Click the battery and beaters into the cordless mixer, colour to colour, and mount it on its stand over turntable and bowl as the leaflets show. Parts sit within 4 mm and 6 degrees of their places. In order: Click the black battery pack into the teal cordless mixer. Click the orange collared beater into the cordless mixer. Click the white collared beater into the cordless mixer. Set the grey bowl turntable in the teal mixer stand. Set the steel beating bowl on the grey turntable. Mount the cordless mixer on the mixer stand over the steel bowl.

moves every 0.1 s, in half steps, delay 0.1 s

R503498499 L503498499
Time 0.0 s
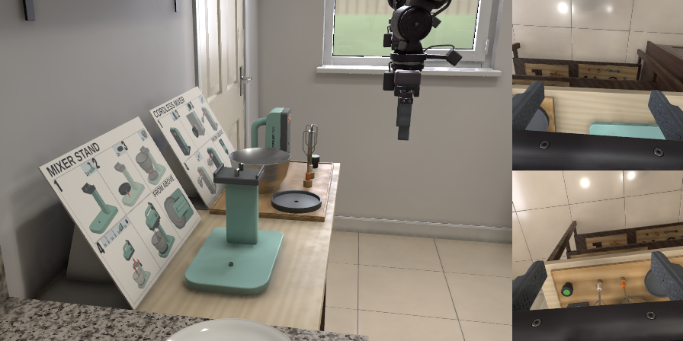C519 R597559614500600500480500402110e669468634 L577572513500600500480500402110e597488443

B502498500
B507493499
B513485498
B519477497
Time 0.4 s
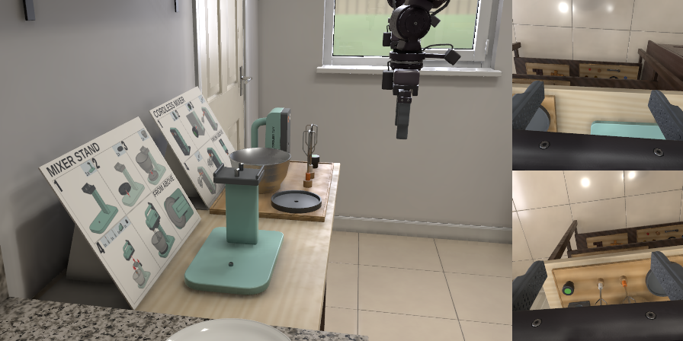C519 R597558615500600500479500402110e668468636 L576572515500600500479500402110e596488445

B525470497
L501500509 B531465496
B535460495
B538456495
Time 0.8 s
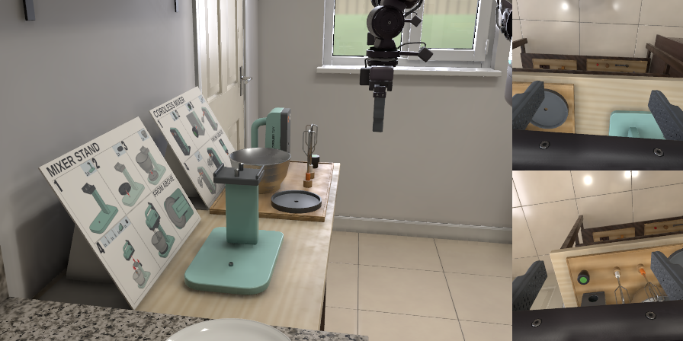C519 R588559634500600500478500402110e661468650 L567572533500600500478500402110e587488461

B541453495
B543451494
B543449494
B543450494
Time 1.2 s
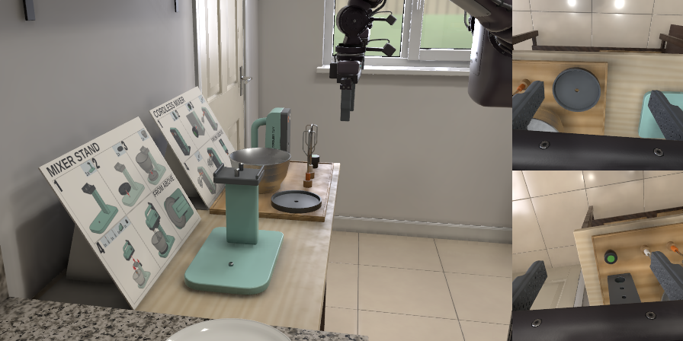C519 R577559660500600500477500403110e650468675 L553572559500600500477500403110e573488486

B542451494
B540454494
B537457495
B533462496
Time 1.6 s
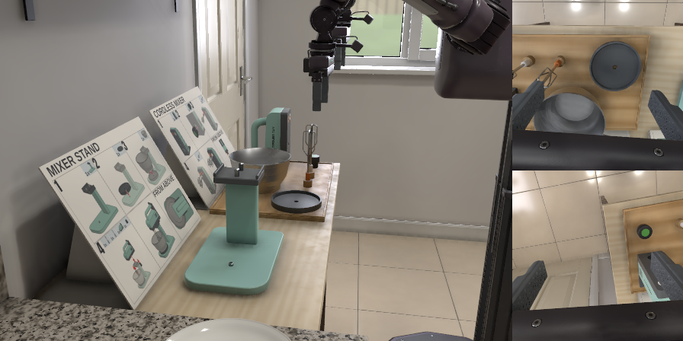C519 R565559687500600499475499403110e639468701 L540572587500600500475500403110e558488513

B529467496
B523474497
B517481498
B511487498
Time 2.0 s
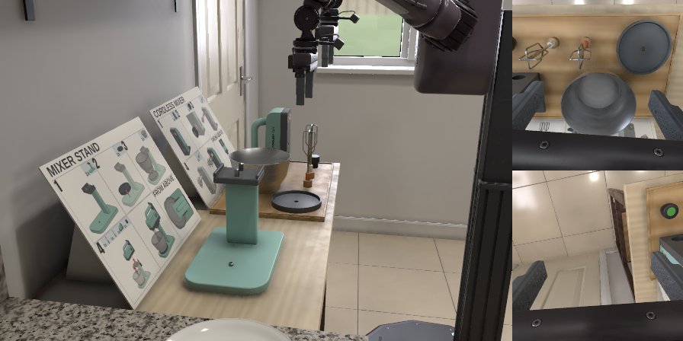C519 R558559704500600499474499403110e632468719 L532572605500600499474500403110e549488532

hold
hold
hold
hold
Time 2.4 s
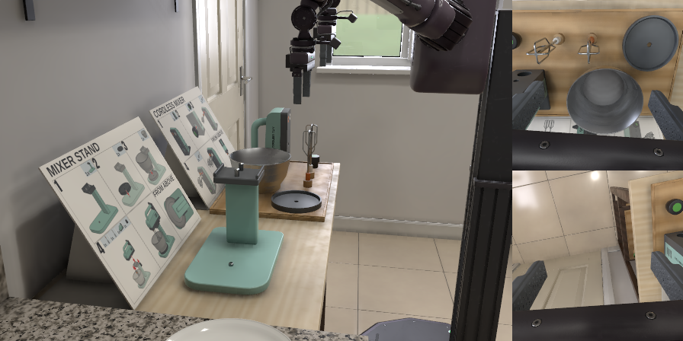C519 R558559707500600500474500404110e630468723 L531572607500600500474500404110e547488536

hold
hold
hold
hold
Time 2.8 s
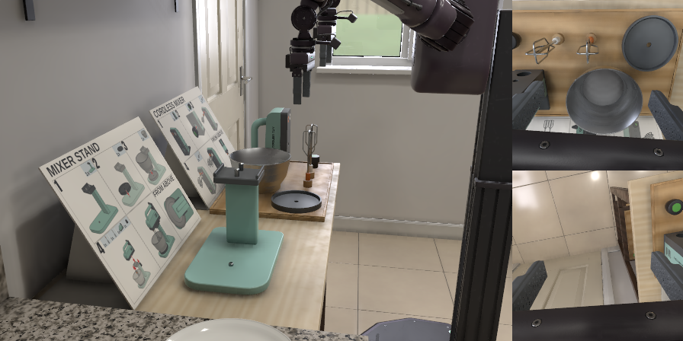C519 R557559707500600500474500404110e630468723 L531572607500600500474500404110e547488536

hold
hold
R518494520498492506474 L504498491502508505460e507490492
R532490545493484512500 L503498486505516510460e518482477
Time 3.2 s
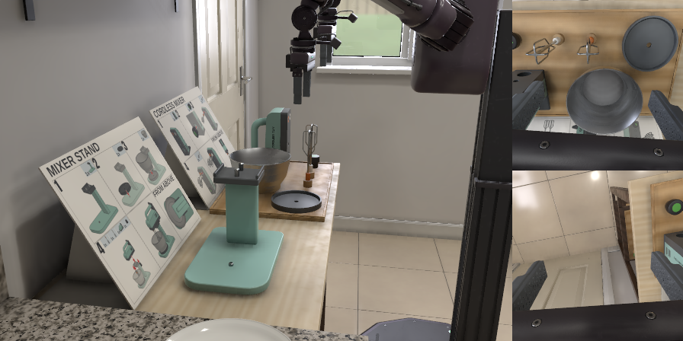C519 R558559707500600500475499403110e630468723 L531572607500600500473500404110e547488536

R544488558490480520500 L506496485507522516460e521488469
R548486564489476522500 L501496486508526518500
R541482559491472522500e584552522 L494500487507528520460
R528476550491472522500e572530502 L485504490506528522466
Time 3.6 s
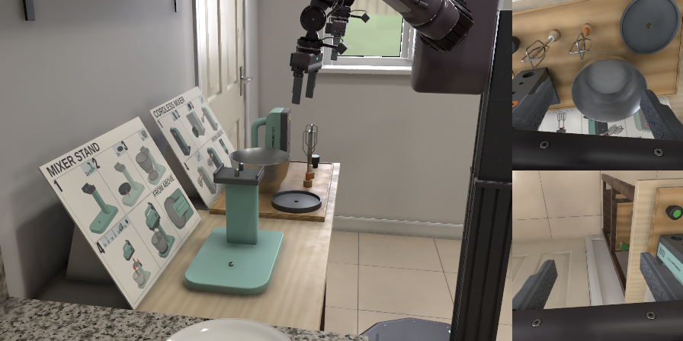C519 R568556722483598489496488401084e655481732 L531572604486599507453500412077e552487527

R521470538491474522500e562524494 L477504493505528521500
R521464530491474522500 L476504495502528522500
R518460520490476526500 L480506501499528523500
R517460511489478528500 L483506506499528523500
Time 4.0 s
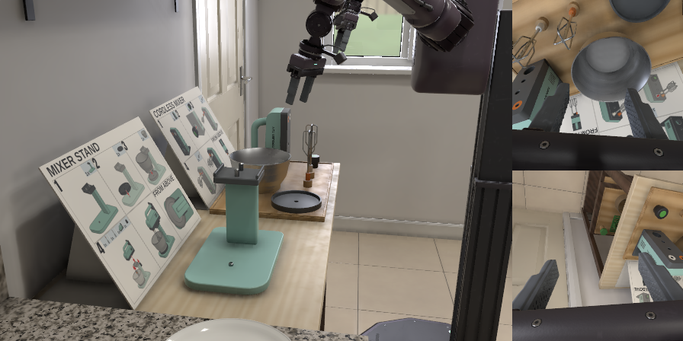C519 R571549729471593478516482403084e666486731 L526573603474596513438493422058e553488524

R512466496491480529500 L484506507498528523500
R505474483488482530500 L484506509495526524500
R492482467486482529500 L485508511495526524500
R481490454486482529500 L488508515495526524500
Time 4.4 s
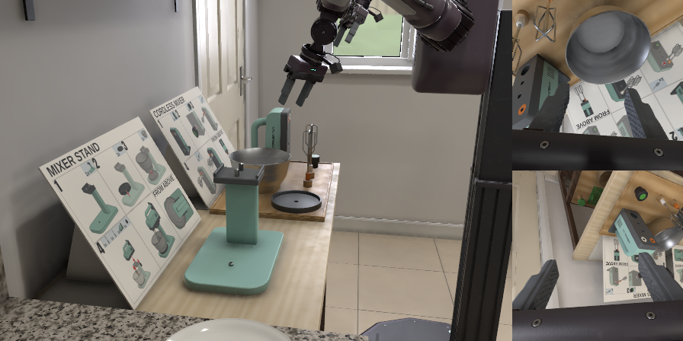C519 R573543728455582464535479409084e677493729 L522575605460590517425479437058e553489523

R472500440485480528500 L489506517492526525500
R465504430483480526500 L491504522491526524500
R455508422483480526500 L493504529491524524500
R447512415483480526500 L494502536491524524500
